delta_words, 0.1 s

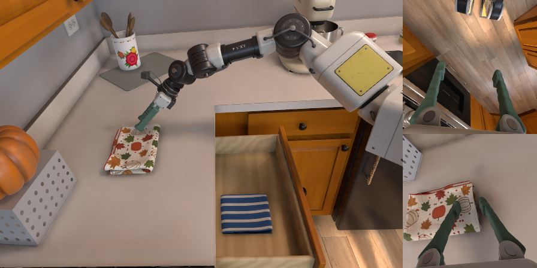R -269 598 873, -69 72 -4, 1 7 100, 48. L 445 659 198, 0 100 0, 68 0 -73, 124. Camera 1561, -5 61 79, 100 8 0

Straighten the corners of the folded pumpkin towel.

R down 15 near 1 ccw 1 L right 0
